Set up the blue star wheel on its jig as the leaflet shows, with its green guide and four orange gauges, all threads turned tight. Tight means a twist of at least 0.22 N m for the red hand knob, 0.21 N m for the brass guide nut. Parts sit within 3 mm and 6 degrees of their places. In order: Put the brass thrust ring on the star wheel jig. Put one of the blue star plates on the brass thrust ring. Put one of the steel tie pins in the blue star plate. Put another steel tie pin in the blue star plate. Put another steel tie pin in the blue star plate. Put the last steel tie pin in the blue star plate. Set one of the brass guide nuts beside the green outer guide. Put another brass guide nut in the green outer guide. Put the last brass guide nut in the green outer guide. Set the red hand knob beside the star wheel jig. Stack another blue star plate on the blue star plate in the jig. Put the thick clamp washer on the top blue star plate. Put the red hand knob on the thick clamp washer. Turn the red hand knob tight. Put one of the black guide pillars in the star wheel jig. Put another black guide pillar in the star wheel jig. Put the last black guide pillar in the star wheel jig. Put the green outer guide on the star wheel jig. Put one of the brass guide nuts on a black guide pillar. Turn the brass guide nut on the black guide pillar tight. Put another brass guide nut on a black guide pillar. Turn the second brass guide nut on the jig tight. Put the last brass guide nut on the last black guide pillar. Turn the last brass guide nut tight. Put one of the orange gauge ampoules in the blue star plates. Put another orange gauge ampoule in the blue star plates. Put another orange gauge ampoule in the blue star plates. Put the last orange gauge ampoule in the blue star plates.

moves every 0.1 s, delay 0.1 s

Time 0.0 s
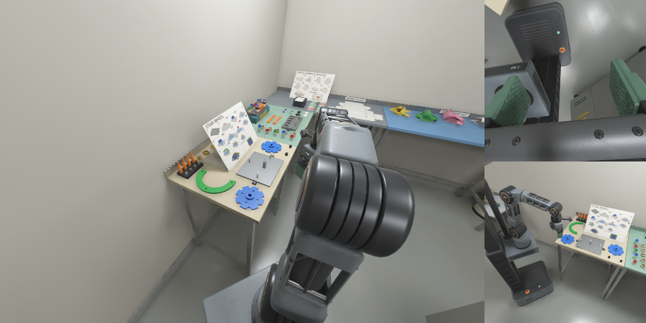C539 R564601355500600500592500540094e533540278 E477539

hold
E510506
E535521
E569540
E598557
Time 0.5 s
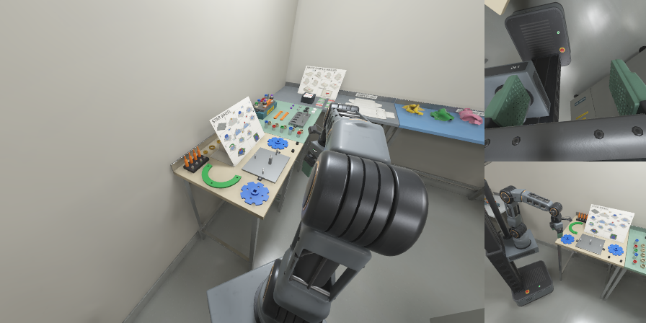C543 R579599348500600500596500529094e539538275 E483543

E611565
E604561
E577546
hold
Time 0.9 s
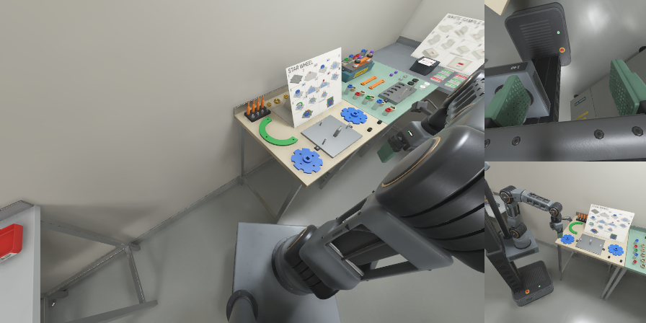C556 R620594313500600500599500490094e555533261 E506556

hold
hold
hold
hold
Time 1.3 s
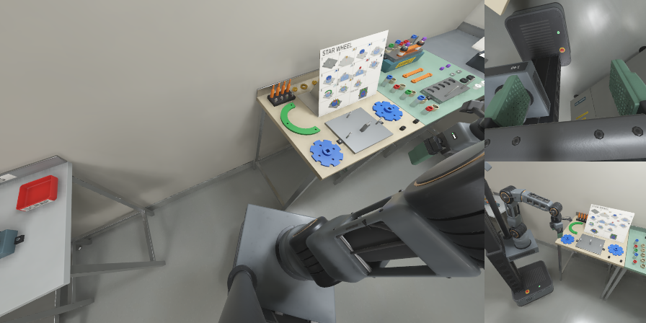C560 R628593301500600500598500479094e558532256 E512560

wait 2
B500500502
B499500509
B498500519
B497500531
B497500540
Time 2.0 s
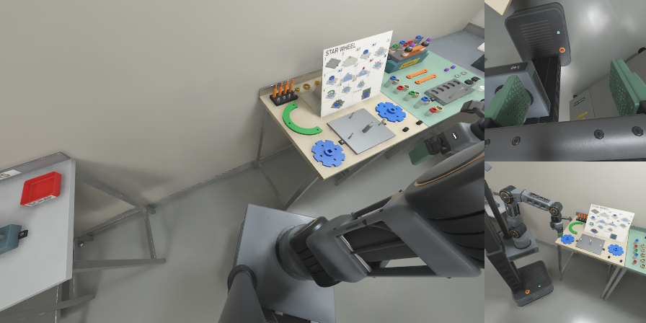C560 R628593301500600500598500479094e558532256 E512560

R499500501 B496500550
B495500557
B494500565
B494500569
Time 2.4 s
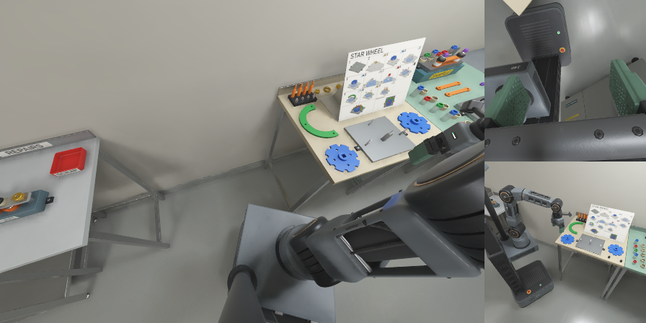C560 R628593301500600500598500479094e557532256 E512560

B493500575
B493499579
R500500500 B493499583
B493499582
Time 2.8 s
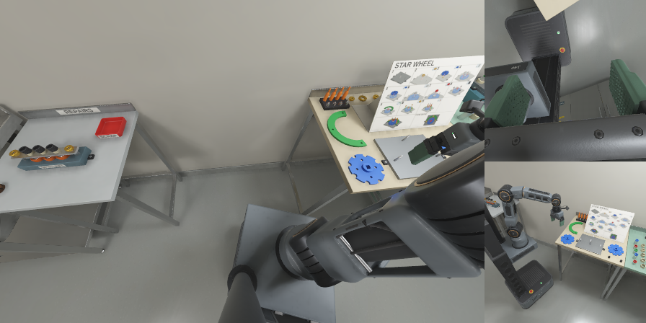C560 R628593301500600500598500479094e557532256 E512560

B492499583
B492499581
B493499580
B494499574
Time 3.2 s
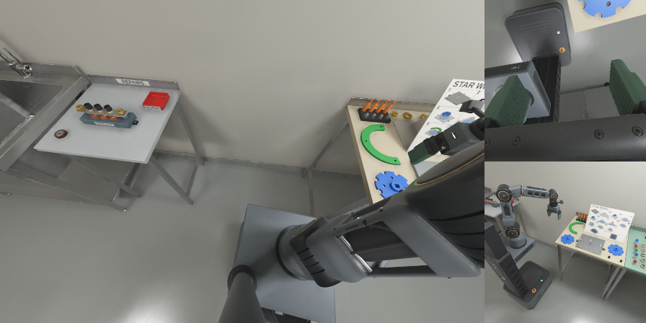C560 R628593301500600500598500479094e557532256 E512560

B494499570
B494500563
B495500555
B496500547
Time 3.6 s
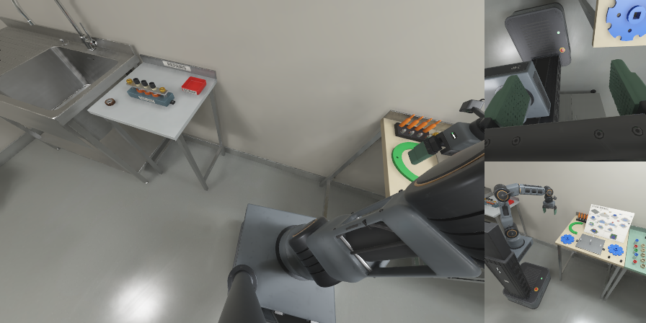C560 R628593301500600500598500479094e558532256 E512560

B497500538
B497500529
R501500499 B498500519
B499500509
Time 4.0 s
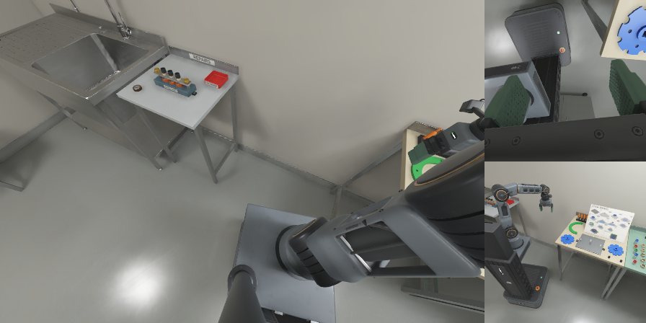C560 R628593301500600500598500479094e558532256 E512560

B504500505
B514500511
B526500521
B537501532
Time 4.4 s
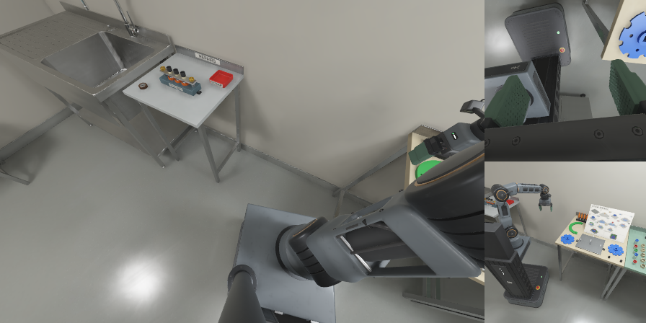C560 R628593301500600500598500479094e558532257 E512560

B545502541
B554502549
R500500502 B560503551
B565503554
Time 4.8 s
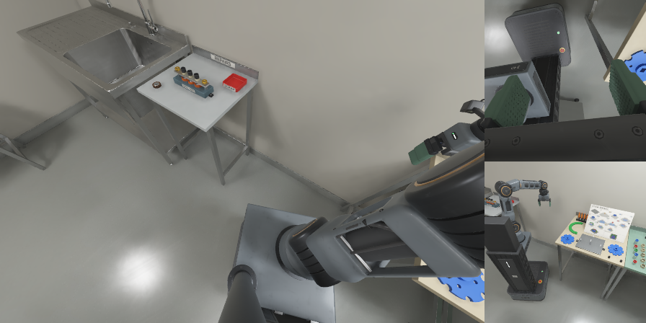C560 R628593301500600500598500479094e558532260 E512560

R499500501 B567504557
R499500501 B566504556
B565503554
B562503550
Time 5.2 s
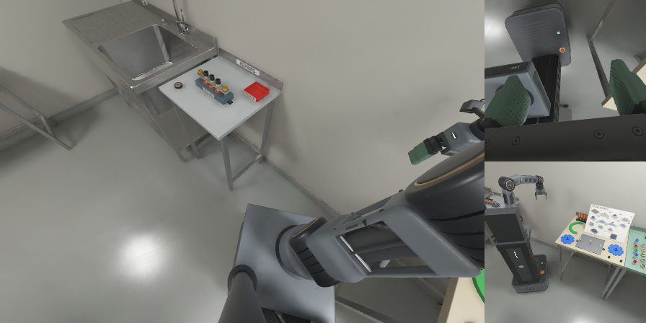C560 R628593301500600500598500479094e558532256 E512560

B556503547
B548502542
B539502531
B529501523
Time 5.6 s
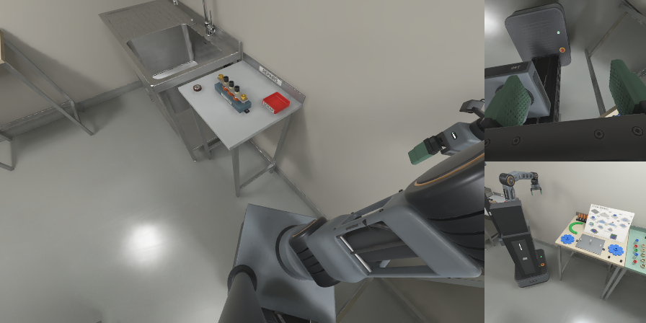C560 R628593301500600500598500479094e558532256 E512560

B518501514
R500500498
B501501496
B500500490
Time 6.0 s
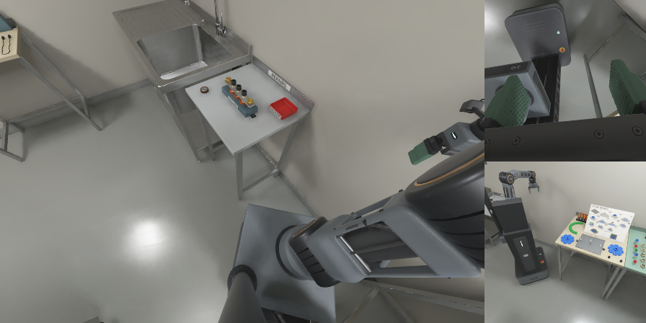C560 R628593301500600500598500479094e558532256 E512560

B502500484
B504500478
R501499499 B505500471
B505500464
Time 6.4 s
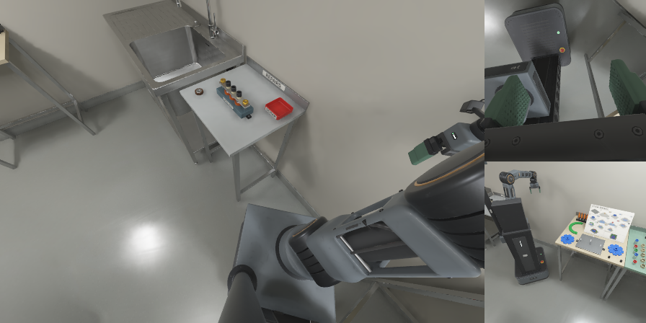C560 R628593301500600500598500479094e558532256 E512560

B506500458
B508500453
B509500448
B509500443
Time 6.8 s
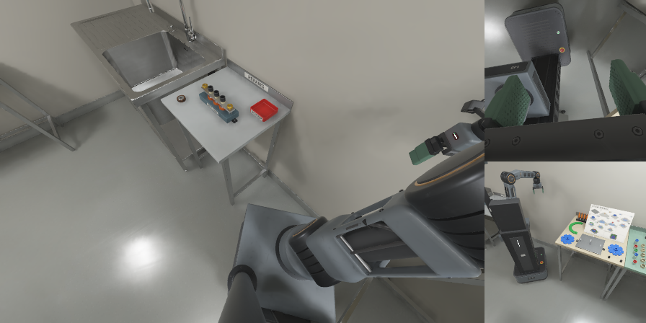C560 R629593301500600500598500479094e558532256 E512560

B510500438
B511500432
B512500428
B512500424
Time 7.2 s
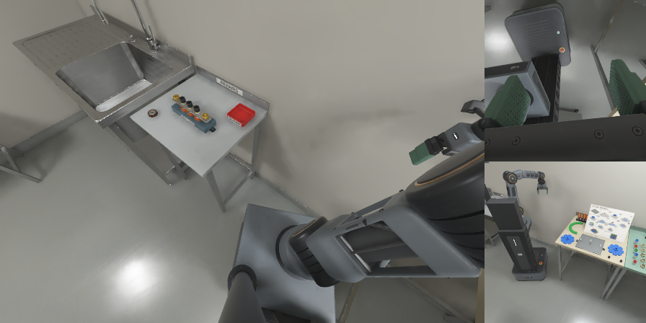C560 R629593301500600500598500479094e558532256 E512560

R501500499 B512499421
B513499417
B514499416
B514499415
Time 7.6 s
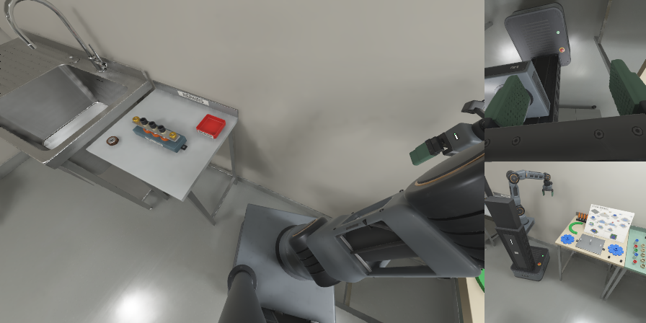C560 R629593301500600500598500479094e558532256 E512560

B514499410
B514499411
B515499409
B515499409
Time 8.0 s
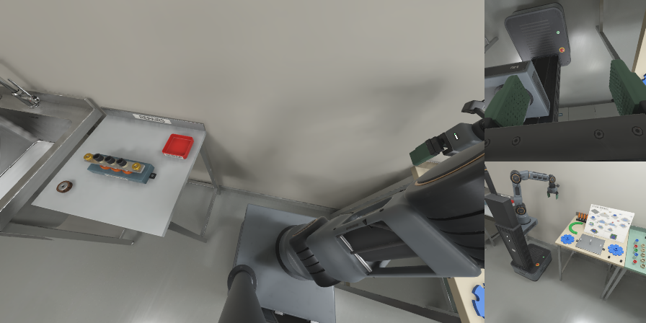C560 R629593301500600500598500479094e559532257 E512560

B514499409
B514499411
B514499412
B514499414
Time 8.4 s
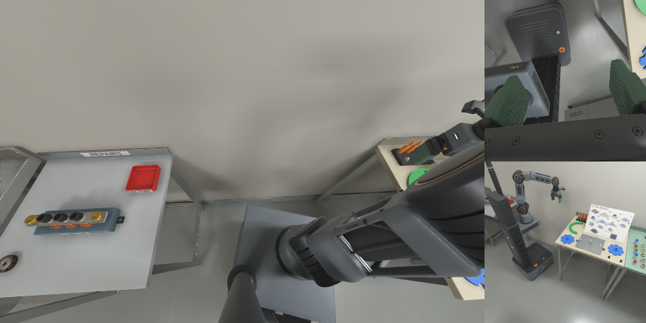C560 R629593301500600500598500479094e559532257 E512560

B514499416
B513499418
B513499421
B512499425
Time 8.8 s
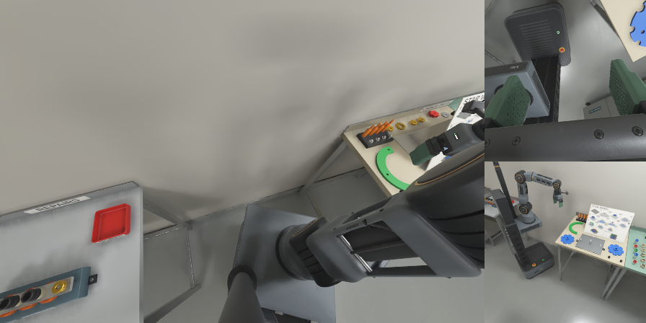C560 R629593300500600500598500479094e558532256 E512560

B512499430
B511499434
B510499438
B509499443
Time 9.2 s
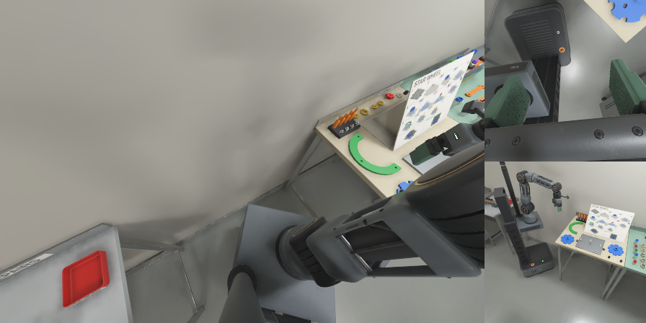C560 R629593301500600500598500479094e558532256 E512560

R499500500 B508499449
B507499456
B506499462
R500500500 B506499467
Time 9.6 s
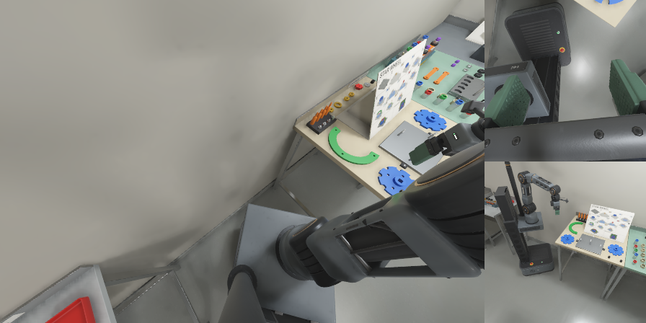C560 R629593301500600500598500479094e558532256 E512560

B505500474
B504500479
B502500485
R500500501 B501500491
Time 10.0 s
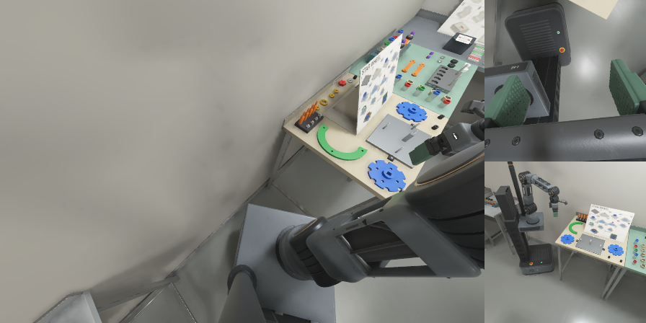C560 R629593301500600500598500479094e558532256 E512560

hold
hold
hold
hold
B501500508
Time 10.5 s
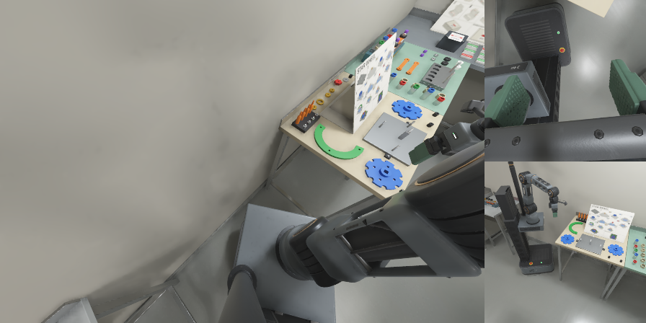C560 R629593301500600500598500479094e558532256 E512560

B504500524
B506500541
R499500501 B507500549
R499500501 B506500542
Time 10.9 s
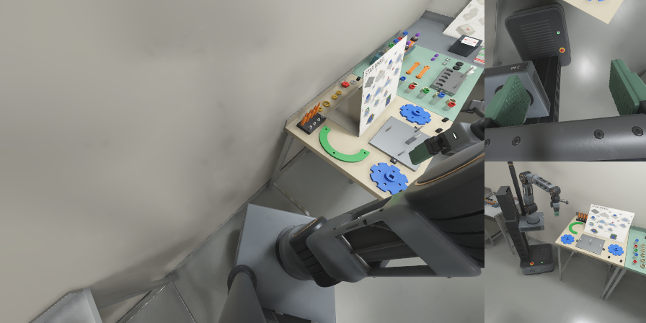C560 R629593301500600500598500479094e558532256 E512560

B504500525
R501500500 B503500503
B506500485
B511500472
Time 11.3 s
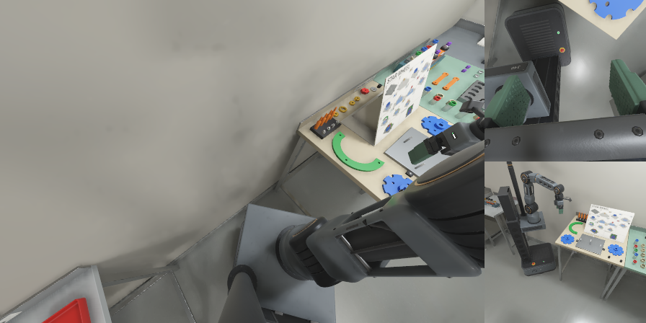C560 R628593301500600500598500479094e558532256 E512560

R501500500 B518499461
B523499450
B528499442
B532498434
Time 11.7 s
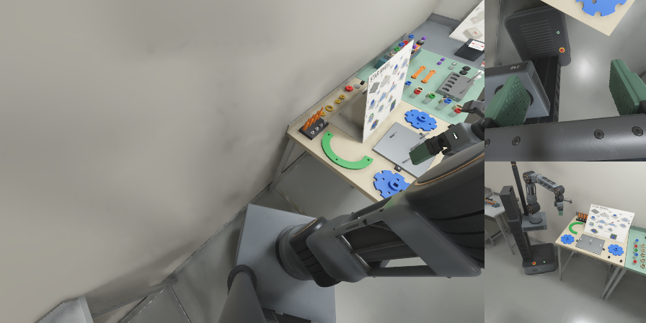C560 R629593301500600500598500479094e558532256 E512560

B535498427
R501501500 B536497424
B537497423
B538497421
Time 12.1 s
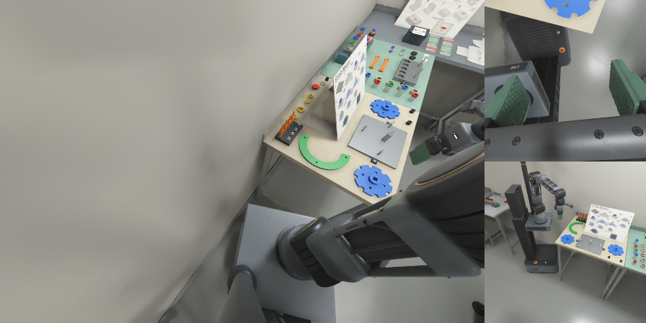C560 R629593301500600500598500479094e559532258 E512560

B537497426
B535497429
B531498435
B527498445
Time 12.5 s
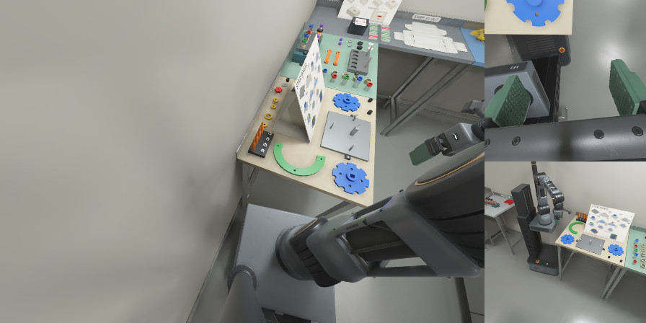C560 R629593300500600500598500479094e559532257 E512560

B523499454
R500500501 B518499463
B511499476
R499499499 B505499488
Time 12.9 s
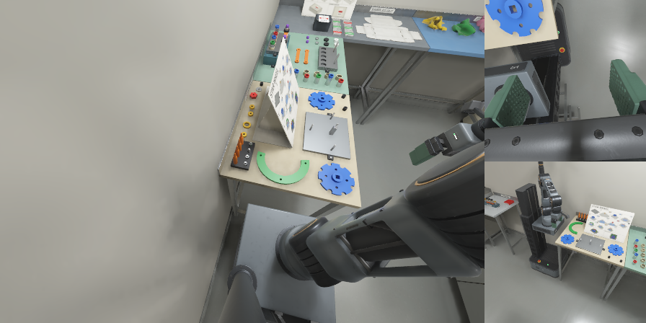C560 R629593301499600500598500479094e558532256 E512560

R499499500
hold
hold
R496501502500496498460 B500500500
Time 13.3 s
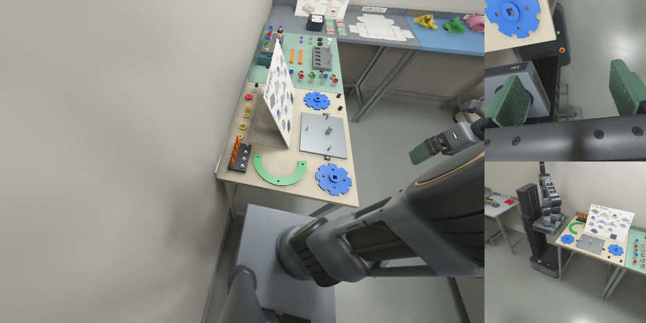C560 R629593301500600500598500479094e558532256 E512560

R490503504501490495460
R480506507502482492460
R472509511502475490500
R464511515501469488465
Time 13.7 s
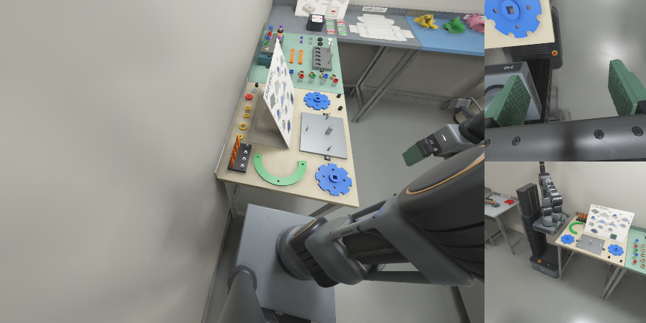C560 R623595303508600502600492498083e550531251 E512560

R459512517501465487500
R456512518501464487500
R456512519500464488500
R455511521499464488500
